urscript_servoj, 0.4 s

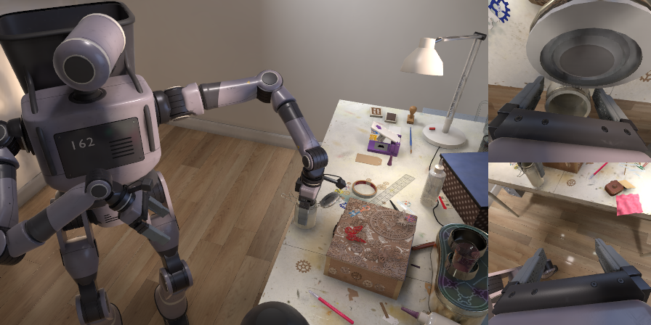R joints 58 10 -60 112 -123 81 10, 378 94 192, 18 63 -76, 96 -27 0, 94. L joints -51 101 25 84 -78 65 41, 370 561 57, -2 -2 -100, 67 -74 0, 94. Torso joints 340. Camera 1210 -53 995, -73 34 -59, 42 91 0
servoj([1.0070, 0.1750, -1.0488, 1.9462, -2.1406, 1.4106, 0.1788]) # right
rq_move(1) # right
servoj([-0.8931, 1.7692, 0.4279, 1.4747, -1.3630, 1.1339, 0.7146]) # left
rq_move(1) # left
set_torso([0.340])

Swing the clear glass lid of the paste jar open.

servoj([-0.7142, 1.6957, 0.4325, 1.5242, -1.4402, 1.3037, 0.7394]) # left
rq_move(0) # left
